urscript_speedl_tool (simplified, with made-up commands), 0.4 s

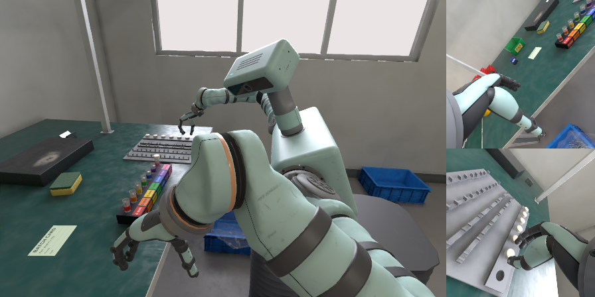R -166 444 1077, 0 100 0, -96 0 27, 26, tips 13 20 105, 20 59 105, 5 59 105. L -87 300 236, 0 100 0, 98 0 -20, 81, tips 13 10 103, 18 -89 104, 3 -90 105. Base. Camera 494, 1 44 90, 100 -1 0

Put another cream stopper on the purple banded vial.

right: speedl(in_tool([-0.001, 0.001, 0.047, 0.00, 0.00, 0.02]), a=5)
right: rq_move(169)
right: set_thumb([0.000, 0.000, 0.000])
right: set_index([0.000, 0.000, 0.000])
right: set_middle([0.000, 0.000, 0.000])
left: speedl(in_tool([0.000, 0.000, 0.000, 0.00, 0.00, 0.00]), a=5)
left: rq_move(0)
left: set_thumb([0.000, 0.000, 0.000])
left: set_index([0.000, 0.000, 0.000])
left: set_middle([0.000, 0.000, 0.000])
set_base([0.000, 0.000, 0.000])
